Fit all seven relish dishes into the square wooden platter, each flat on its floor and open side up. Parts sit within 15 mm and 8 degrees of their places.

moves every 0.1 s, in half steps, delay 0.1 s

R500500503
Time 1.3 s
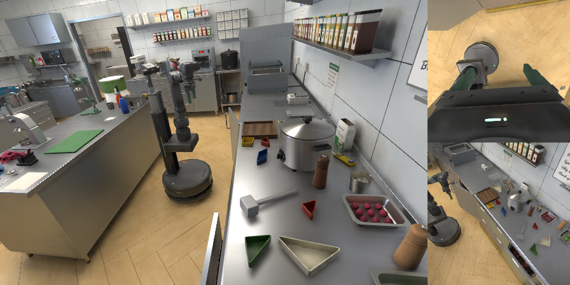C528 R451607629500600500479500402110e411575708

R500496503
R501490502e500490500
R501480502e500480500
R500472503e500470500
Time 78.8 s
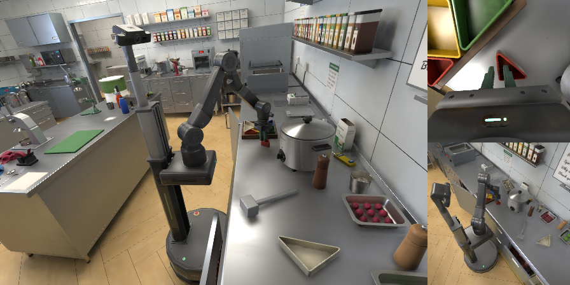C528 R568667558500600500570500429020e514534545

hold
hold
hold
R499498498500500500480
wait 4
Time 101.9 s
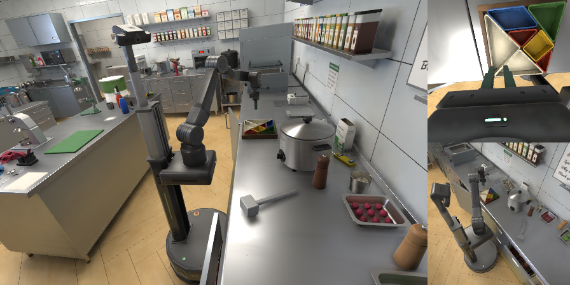C528 R568633623500600500483500401020e502539568

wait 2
R498498497500500500540
R498498497500500500540
R499498498500500500540
R499498498500500500540
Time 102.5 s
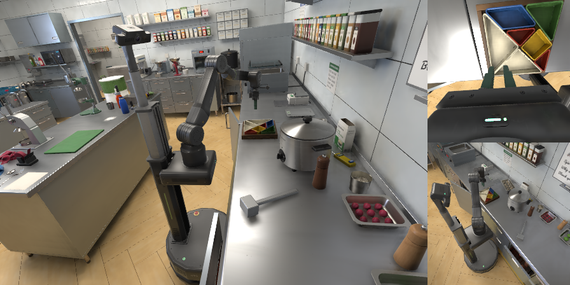C528 R568633622500600500483500401020e502538568

R499498498500500500540
R497498499500500500540
R497498499500500500540
R498498497500500500540
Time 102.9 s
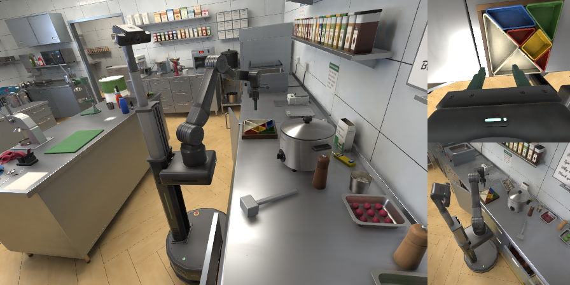C528 R568633622500600499483499401060e502539568

R498498497500500500540
R499498498502500499533
hold
hold
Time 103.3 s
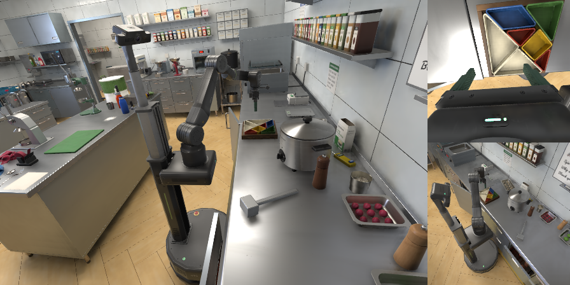C528 R568633622500600500483500401110e502538568

hold
hold
hold
hold
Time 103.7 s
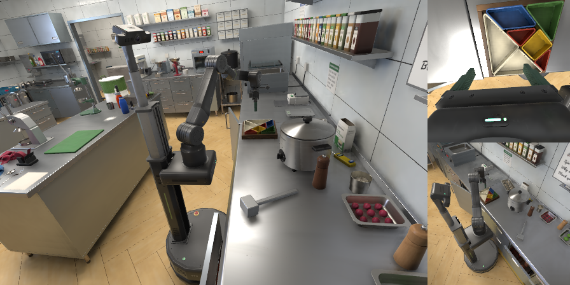C528 R568633622500600500483500401110e502538568

hold
hold
hold
hold
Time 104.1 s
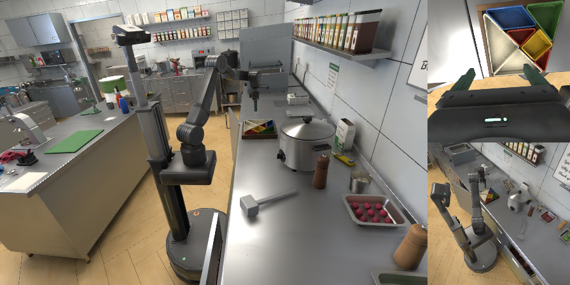C528 R568633622500600500483500401110e502538568

done
